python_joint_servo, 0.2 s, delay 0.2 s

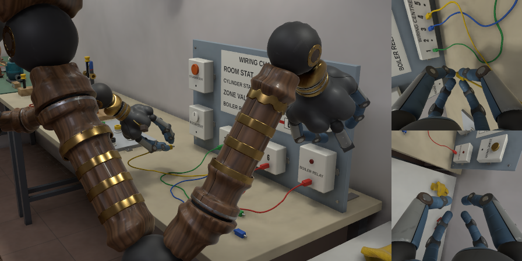R joints 84 35 -38 129 67 -104 31, 563 -525 346, 72 23 -66, 66 -53 53, 38, tips 0 -29 179, 29 0 179, 0 28 179, -29 0 179. L joints 92 42 -120 138 8 -69 84, 598 194 111, 75 -15 -65, -58 -61 -53, 16, tips 0 20 179, 18 0 177, 0 -16 177, -22 -1 179. Torso joints 408. Base. Camera -176 -1100 632, 54 78 -30, 82 -57 -1
right.servo_j([1.460, 0.614, -0.659, 2.250, 1.165, -1.811, 0.546])
right.gripper.move(0.038)
right.move_thumb(0.000, -0.029, 0.179)
right.move_index(0.029, 0.000, 0.179)
right.move_middle(0.000, 0.028, 0.179)
right.move_ring(-0.029, 0.000, 0.179)
left.servo_j([1.614, 0.724, -2.087, 2.405, 0.132, -1.211, 1.463])
left.gripper.move(0.016)
left.move_thumb(0.000, 0.020, 0.179)
left.move_index(0.018, 0.000, 0.177)
left.move_middle(0.000, -0.016, 0.177)
left.move_ring(-0.022, -0.001, 0.179)
torso.move(0.408)
base.move(0.000, 0.000, 0.000)

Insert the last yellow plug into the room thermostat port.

right.move_index(0.029, 0.000, 0.178)
left.servo_j([1.563, 0.646, -1.907, 2.273, 0.098, -1.262, 1.492])
left.gripper.move(0.013)
left.move_thumb(0.000, 0.017, 0.178)
left.move_index(0.017, 0.000, 0.177)
left.move_ring(-0.018, 0.002, 0.177)
